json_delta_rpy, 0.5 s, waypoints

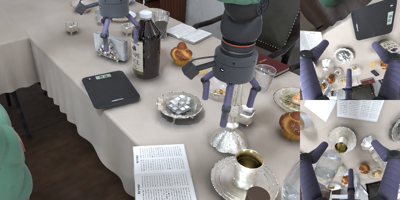R 566 -356 231, -1 1 -100, -12 99 1, 102. L 528 47 252, 0 0 -100, 0 100 0, 102. Camera 105 -704 646, 48 66 -57, 81 -59 0

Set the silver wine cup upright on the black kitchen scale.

{"right": {"position": {"x": 34.4, "y": -65.3, "z": -76.6}, "rotation": {"roll": -0.1, "pitch": -0.3, "yaw": 7.8}}, "left": {"position": {"x": 0.3, "y": -0.3, "z": -0.2}}}
